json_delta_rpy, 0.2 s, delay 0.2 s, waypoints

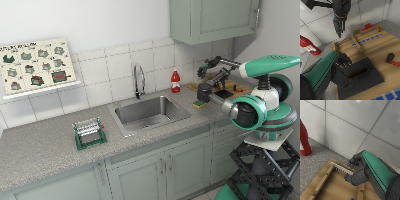R 723 -314 1012, 15 27 -95, 96 -25 9, 26, tips 15 26 124, 21 68 125, 4 68 126, -12 69 122, -27 70 109. L 474 -241 1001, -9 -30 -95, -96 27 0, 49, tips 15 -15 124, 21 -78 125, 4 -79 126, -12 -80 122, -27 -81 109. Base. Camera -376 1288 1805, 66 -58 -47, -68 -73 -7

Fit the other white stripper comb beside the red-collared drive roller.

{"right": {"position": {"x": 19.9, "y": -12.8, "z": -2.1}, "rotation": {"roll": 0.0, "pitch": -2.0, "yaw": -1.5}, "grip": 0.28, "thumb": {"thumb_x": 0.3, "thumb_y": -0.6, "thumb_z": 0.5}, "index": {"index_x": 0.0, "index_y": 0.6, "index_z": 0.3}, "middle": {"middle_x": 0.0, "middle_y": -0.3, "middle_z": 0.3}, "ring": {"ring_x": 0.0, "ring_y": -0.1, "ring_z": 0.0}, "little": {"little_x": 0.1, "little_y": -0.1, "little_z": 0.0}}, "left": {"position": {"x": -1.1, "y": -0.7, "z": -0.4}, "rotation": {"roll": -0.1, "pitch": 0.0, "yaw": 0.0}, "thumb": {"thumb_x": 0.1, "thumb_y": 0.3, "thumb_z": 0.1}, "index": {"index_x": 0.0, "index_y": -0.2, "index_z": 0.0}, "middle": {"middle_x": 0.0, "middle_y": -0.2, "middle_z": 0.0}, "ring": {"ring_x": 0.0, "ring_y": 0.4, "ring_z": 0.0}, "little": {"little_x": -0.1, "little_y": 0.2, "little_z": 0.0}}, "base": {"forward": -0.1, "left": -0.3, "turn_left": 0.0}}
